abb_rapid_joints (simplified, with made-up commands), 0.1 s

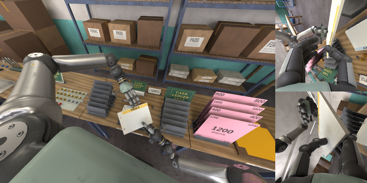R joints 39 23 -121 80 65 36 -140, 365 106 230, 20 89 40, 42 30 -86, 0, tips 0 8 133, 23 26 147, 0 26 147, -23 26 147. L joints 91 62 -101 104 -63 47 10, 418 187 336, -37 -69 -62, 46 45 -77, 19, tips 0 20 144, 23 -17 147, 0 -17 146, -23 -17 146. Torso joints 935. Base. Camera 126 35 820, 60 27 -75, 41 -91 0
T_ROB_R: MoveAbsJ [39.4,22.9,-120.7,80.4,65.0,36.0,-140.0], v10, fine, tool0;
T_ROB_R: g_MoveTo 0.0;
T_ROB_R: Set_thumb [0.0,8.5,132.5];
T_ROB_R: Set_index [23.0,26.0,147.0];
T_ROB_R: Set_middle [0.0,26.1,146.9];
T_ROB_R: Set_ring [-23.0,26.1,147.4];
T_ROB_L: MoveAbsJ [91.1,61.7,-101.5,104.2,-63.1,47.3,10.2], v10, fine, tool0;
T_ROB_L: g_MoveTo 18.7;
T_ROB_L: Set_thumb [0.0,19.9,144.4];
T_ROB_L: Set_index [23.0,-16.6,147.0];
T_ROB_L: Set_middle [0.0,-16.5,145.9];
T_ROB_L: Set_ring [-23.0,-16.7,146.4];
Set_torso [935.4];
Set_base [0.0,0.0,0.0];

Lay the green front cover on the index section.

T_ROB_R: MoveAbsJ [38.8,22.8,-120.7,84.5,62.7,25.9,-143.5], v200, fine, tool0;
T_ROB_R: g_MoveTo 0.5;
T_ROB_R: Set_thumb [0.0,16.6,127.3];
T_ROB_R: Set_index [23.0,14.3,143.6];
T_ROB_R: Set_middle [0.0,14.6,143.5];
T_ROB_R: Set_ring [-23.0,15.5,144.7];
T_ROB_L: MoveAbsJ [94.5,53.9,-100.8,101.1,-64.5,42.9,10.2], v400, fine, tool0;
T_ROB_L: g_MoveTo 21.3;
T_ROB_L: Set_thumb [0.0,20.5,145.3];
T_ROB_L: Set_index [23.0,-17.7,147.0];
T_ROB_L: Set_middle [0.0,-18.0,145.9];
T_ROB_L: Set_ring [-23.0,-18.3,147.0];
Set_base [-0.1,0.0,0.0];
